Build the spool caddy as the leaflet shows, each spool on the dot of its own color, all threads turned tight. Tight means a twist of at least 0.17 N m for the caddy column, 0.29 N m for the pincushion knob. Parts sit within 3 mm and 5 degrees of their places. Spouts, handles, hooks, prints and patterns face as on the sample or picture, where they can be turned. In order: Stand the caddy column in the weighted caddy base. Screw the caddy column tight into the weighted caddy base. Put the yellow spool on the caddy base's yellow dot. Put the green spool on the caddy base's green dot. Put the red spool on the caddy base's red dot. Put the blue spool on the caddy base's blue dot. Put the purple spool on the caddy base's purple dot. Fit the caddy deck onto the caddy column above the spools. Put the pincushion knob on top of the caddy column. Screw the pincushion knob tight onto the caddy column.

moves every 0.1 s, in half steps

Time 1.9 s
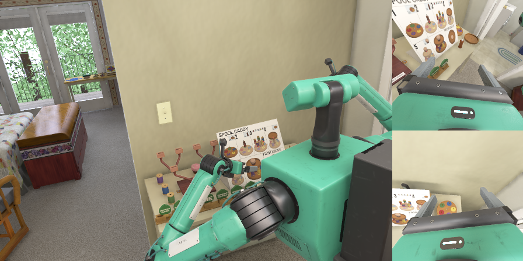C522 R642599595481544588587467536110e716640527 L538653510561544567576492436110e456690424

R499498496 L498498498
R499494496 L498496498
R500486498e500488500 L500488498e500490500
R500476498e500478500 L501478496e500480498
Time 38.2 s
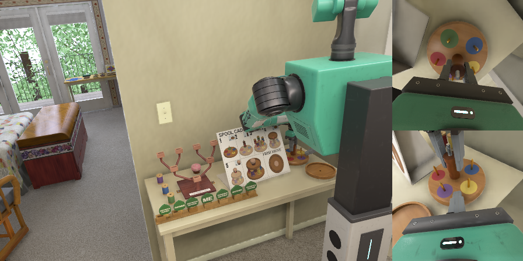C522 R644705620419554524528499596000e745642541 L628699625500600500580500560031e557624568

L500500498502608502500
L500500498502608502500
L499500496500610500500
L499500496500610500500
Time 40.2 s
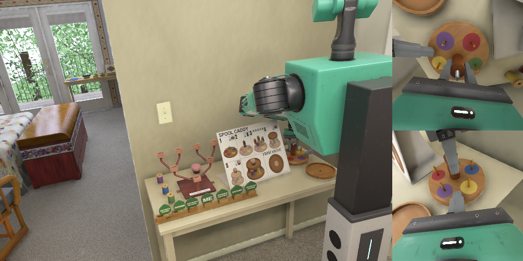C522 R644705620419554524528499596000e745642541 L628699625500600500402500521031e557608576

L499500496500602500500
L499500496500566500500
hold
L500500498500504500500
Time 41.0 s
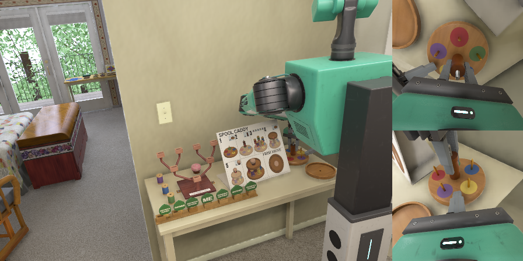C522 R644705620419554524528499596000e745642541 L628699625500600500424500564040e557607577

hold
hold
L498498500500492500500
L498500500500456500500
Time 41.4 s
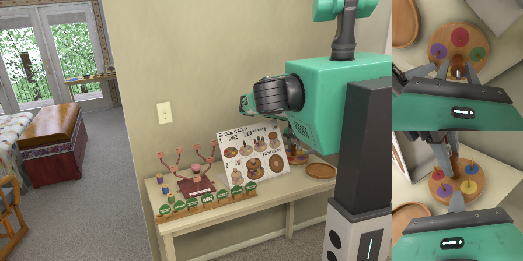C522 R644705620419554524528499596000e745642541 L628699625500600500422500563041e557607577

L498500500500416500500
L498500498500394500500
L498498498500390500500
L500500498500390498500
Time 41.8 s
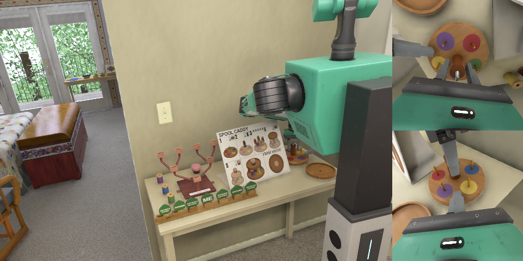C522 R644705620419554524528499596000e745642541 L628699625500600500400500508041e557609576

L500500500500392498500
L498500500500390498500
L498498500500390500500
L500498500500392500500
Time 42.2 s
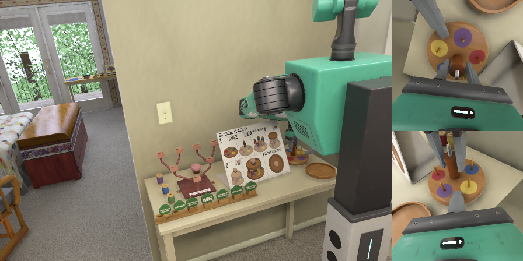C522 R644705620419554524528499596000e745642541 L627699625500600500431500427041e556611575

L500500498500390498500
L500500498500390498500
L498500500500390500500e501520492
L500500500500390500500
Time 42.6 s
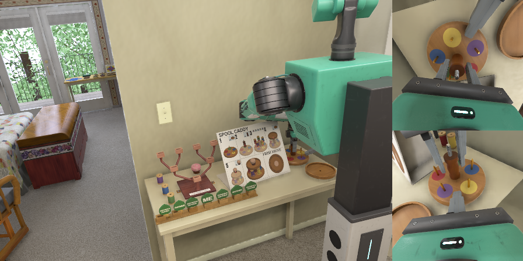C522 R644705620419554524528499596000e745642541 L628699625500600500505500400041e556614574

L500500500500392500500
L500498500500390498500
L498500498500390498500
L498500498500392500500
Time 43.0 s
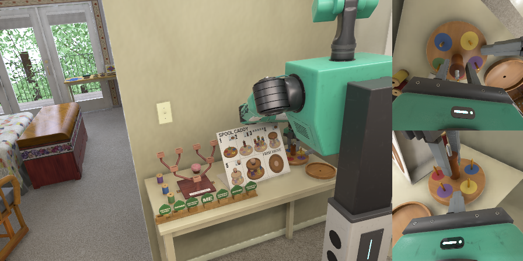C522 R644705620419554524528499596000e745642541 L628699625500600500575500434041e556617572

L498498500500392500500
L500498500500390500500
L500500498500390500500
L500500500500390500500
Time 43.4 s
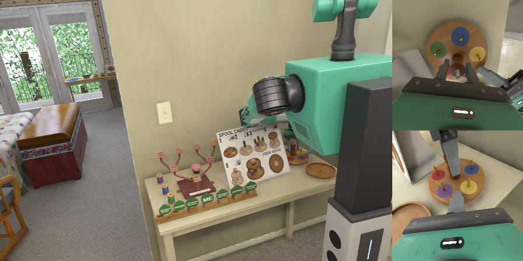C522 R644705620419554524528499596000e745642541 L628699625500600500600500508041e556621571

L498500500500390498500
L498500500500390498500
L498500500500392500500e508524485
L500500498500392500500
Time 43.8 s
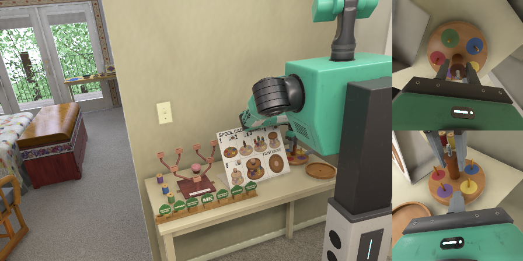C522 R644705620419554524528499596000e745642541 L628699625500600500564500577041e557625568

L500500498500398500500
L500498500500434500500
hold
L498500500500496500500
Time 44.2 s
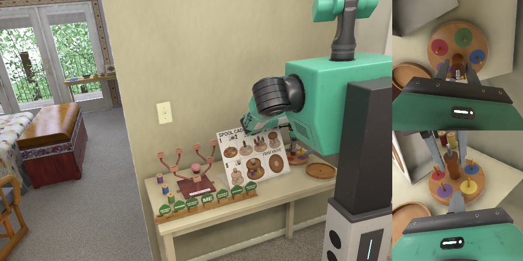C522 R644705620419554524528499596000e745642541 L628699625500600500520500598041e558628566

hold
hold
L500500498500502500481
hold
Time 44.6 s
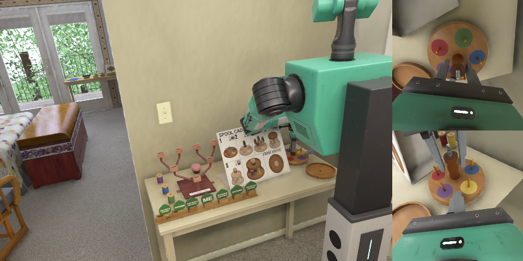C522 R644705620419554524528499596000e745642541 L628699625500600500520500598034e558628566

hold
hold
L500500498500506500500
L500500498500544500500
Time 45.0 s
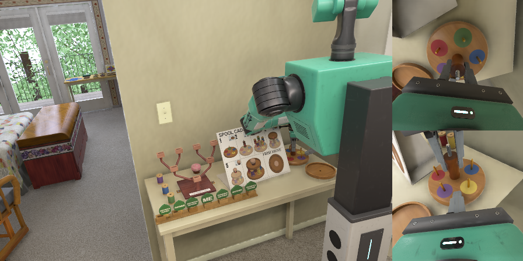C522 R644705620419554524528499596000e745642541 L628699625500600500525500597030e558628566

L500500498500586500500
L500500498500606500500
L500500498500610500500
L500500498500610500500
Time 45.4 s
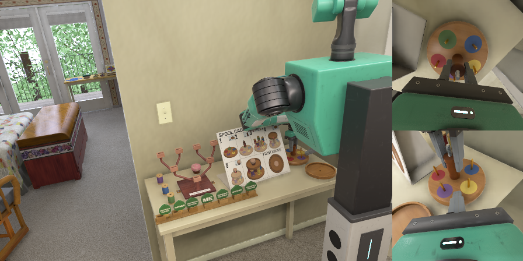C522 R644705620419554524528499596000e745642541 L628699625500600500585500553030e557624569

L500500498500610502500
L500500498502608502500
L500500498502610500500
L500500498500610500500
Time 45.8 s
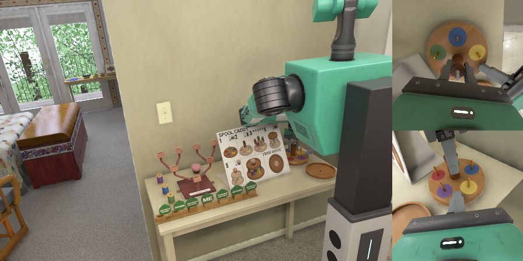C522 R644705620419554524528499596000e745642541 L628699625500600500597500476030e556620571

L500500498500610500500
L500500498500610500500
L500500498500610502500
L500500498500608502500
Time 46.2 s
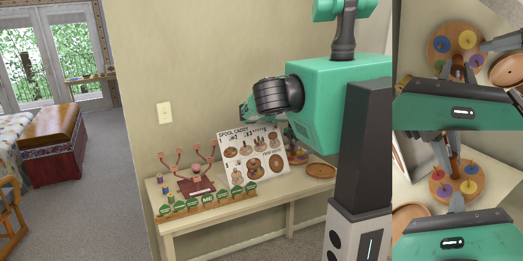C522 R644705620419554524528499596000e745642541 L628699625500600500550500414030e556616573

L500500498500610500500
L500500498500610500500
L500500498502610502500
L500500498502610502500
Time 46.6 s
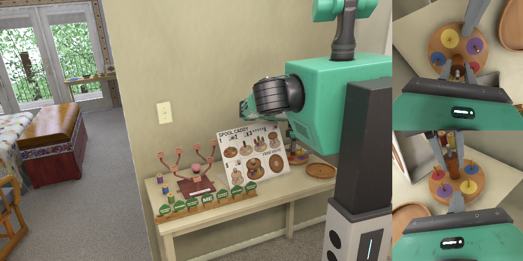C522 R644705620419554524528499596000e745642541 L628699625500600500473500404030e556613575

L500500498500610500500
L500500498500610500500
L500500498502610500500
L500500498502608500500
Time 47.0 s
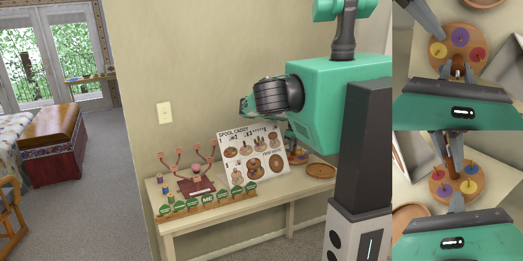C522 R644705620419554524528499596000e745642541 L628699625500600500412500452030e557610576

L500500498502610500500
L500500498502610500500
L500500498500610500500
L500500498500610502500
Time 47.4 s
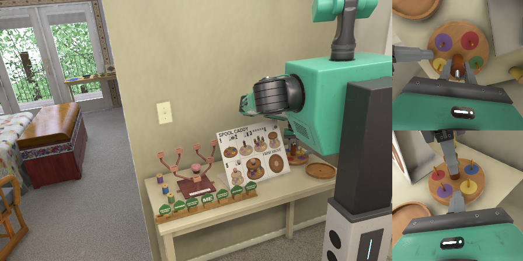C522 R644705620419554524528499596000e745642541 L628699625500600500405500530030e557608577

L499500496502602500500
L500500498500564500500
L499500496500524500500
hold
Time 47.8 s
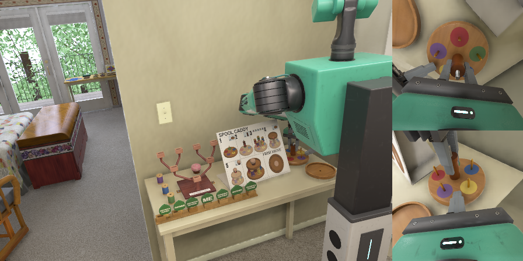C522 R644705620419554524528499596000e745642541 L628699625500600500423500564030e557607577

hold
L499500496500500500511
hold
L500500498500498500500
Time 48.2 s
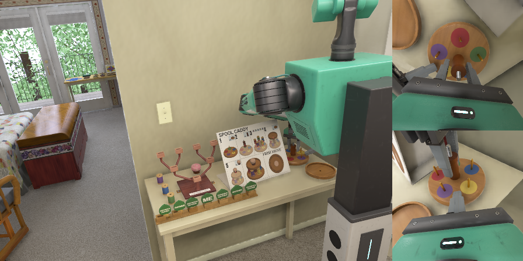C522 R644705620419554524528499596000e745642541 L628700625500600500424500565041e557607577

hold
L498500502500492500500
L498500500500456500500e501512496
L498498500500414500500
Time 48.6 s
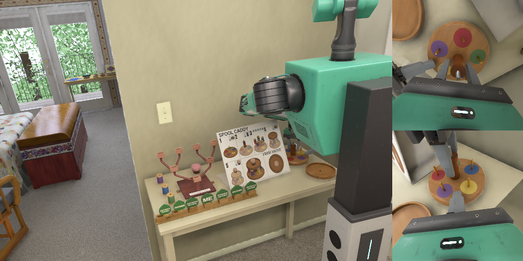C522 R644705620419554524528499596000e745642541 L628700625500600500411500546041e557608577

L498498498500394500500
L498500498500392498500
L498500498500390498500
L498500500500390500500
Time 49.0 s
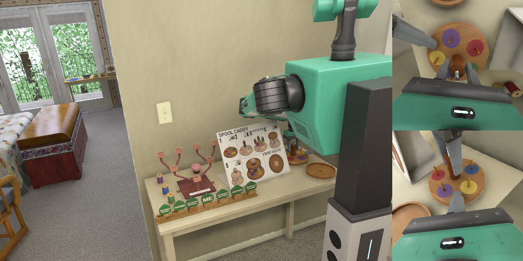C522 R644705620419554524528499596000e745642541 L627699625500600500405500469041e556610576

L500500500500390500500
L500500500500392498500
L500498500500392498500
L500500498500392500500
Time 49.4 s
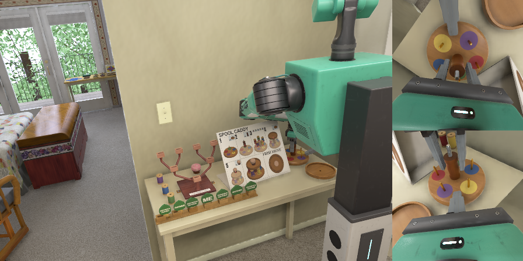C522 R644705620419554524528499596000e745642541 L628699625500600500456500410041e556612575

L500500500500390500500
L500498500500390498500
L498498498500390498500
L498500498500390500500
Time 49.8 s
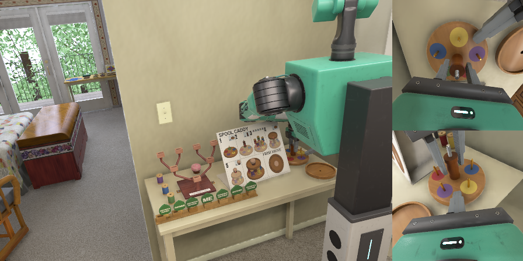C522 R644705620419554524528499596000e745642541 L628699625500600500534500406041e556614574

L498500500500392500500e502522490
L500500500500392500500
L500500498500390500500
L500498500500390500500
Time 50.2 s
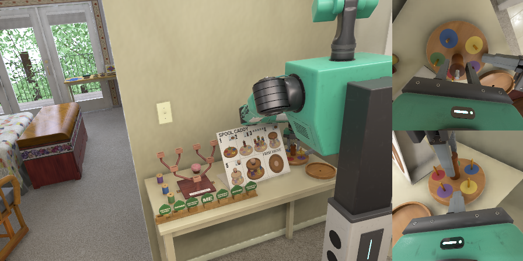C522 R644705620419554524528499596000e745642541 L628699625500600500591500459041e556618572

L498500500500390498500
L498500500500390498500
L498500500500392500500
L500500498500392500500
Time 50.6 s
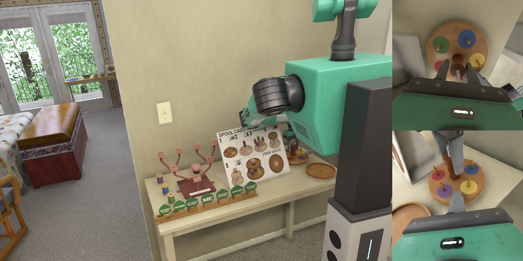C522 R644705620419554524528499596000e745642541 L627700625500600500593500536041e556622570

L500500498500390500500
L500498500500390500500
L498500500500390500500
L498500500500398500500
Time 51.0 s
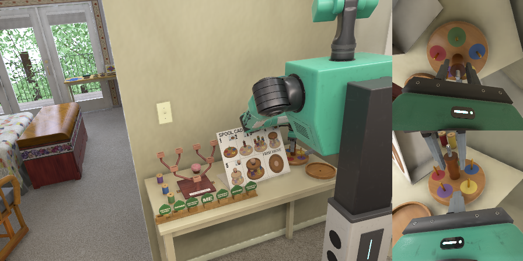C522 R644705620419554524528499596000e745642541 L627699625500600500539500592041e557626567

L500500500500436498500
L500500500500476500500
L498498498500496500500
L500498498
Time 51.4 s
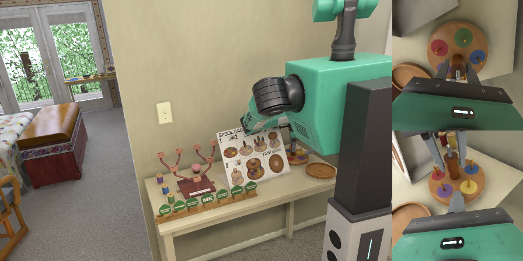C522 R644705620419554524528499596000e745642541 L627699625500600500521500598041e557627566

hold
hold
hold
L498500500500500500479
hold
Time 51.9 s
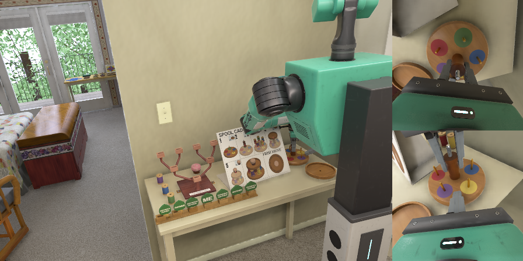C522 R644705620419554524528499596000e745642541 L628699625500600500521500598031e557627566

hold
hold
L498500498500524500500
L498500498500568500500
L500500498500598502500
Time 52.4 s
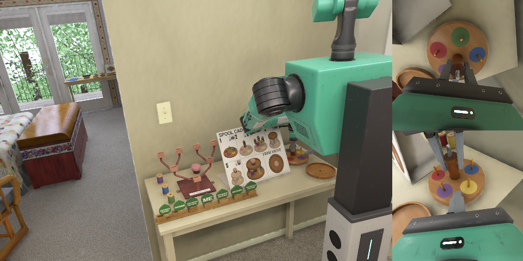C522 R644705620419554524528499596000e745642541 L628699625500600500541500591030e557626567

L498500498500610502500
L498500498500612500500
L498500498500612500500
L500500498502610502500
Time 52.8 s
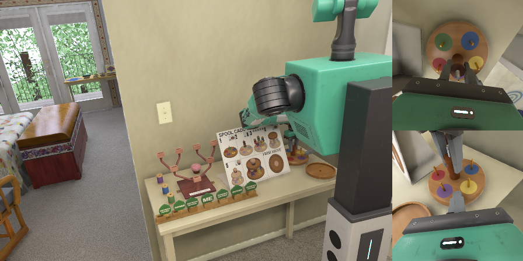C522 R644705620419554524528499596000e745642541 L628699625500600500594500533030e556622570

L500500498502610502500
L500500498500612500500
L500500498500612500500
L500500498500610500500
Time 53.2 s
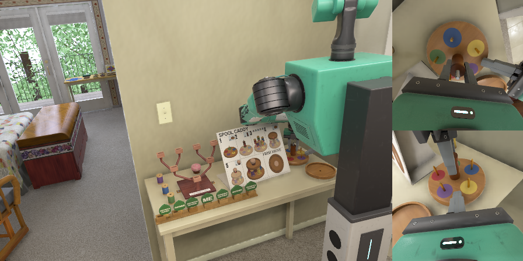C522 R644705620419554524528499596000e745642541 L628700625500600500593500464030e556618572

L500500498500610502500
L500500498500612502500
L500500498500612500500e503492504
L500500498502610500500
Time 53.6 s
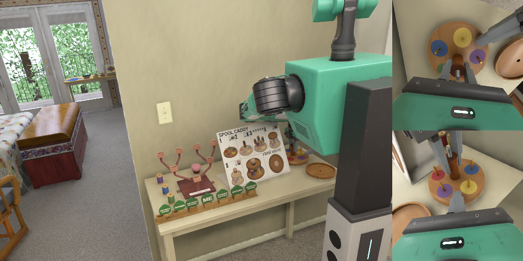C522 R644705620419554524528499596000e745642541 L627700625500600500538500408030e556615574

L500500498502610500500
L500500498502612502500
L500500498502612502500
L500500498502586500500
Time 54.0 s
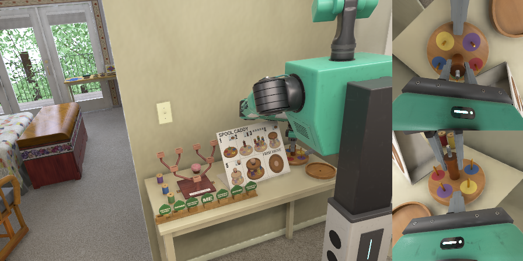C522 R644705620419554524528499596000e745642541 L627700625500600500450500413030e556612575

L500500498500542500500
L500500498500512500500
hold
hold
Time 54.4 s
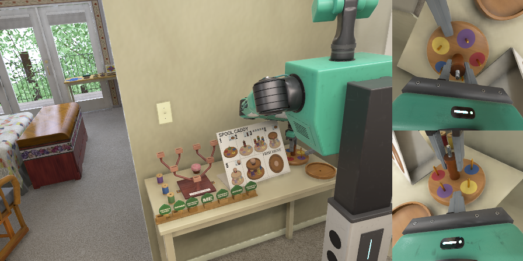C522 R644705620419554524528499596000e745642541 L627700625500600500434500425030e557611575

L499500496500546500500
L499500496500584500500
L499500496500566500500
L499500496500526500500
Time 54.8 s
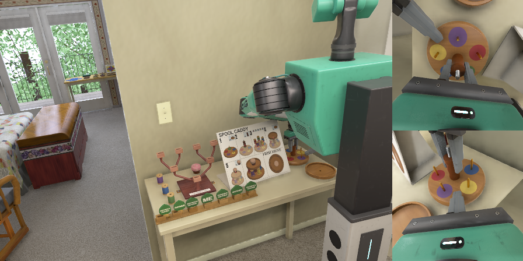C522 R644705620419554524528499596000e745642541 L628700625500600500411500455030e557610576

hold
hold
L499500496502546500500
L499500496502584500500
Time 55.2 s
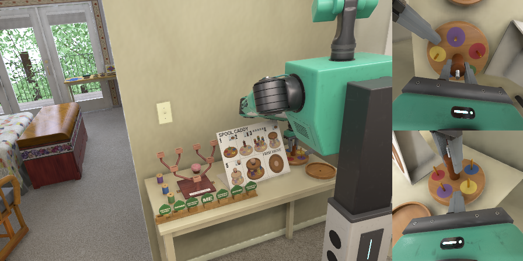C522 R644705620419554524528499596000e745642541 L628700625500600500405500469030e557610576

L499500496500566500500
L499500496500526500500
hold
hold
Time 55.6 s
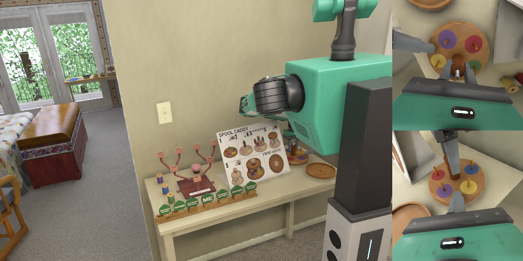C522 R644705620419554524528499596000e745642541 L628700625500600500400500498030e557609576

L499500496500546500500
L499500496500584500500
L499500496500566500500
L499500496500526500500
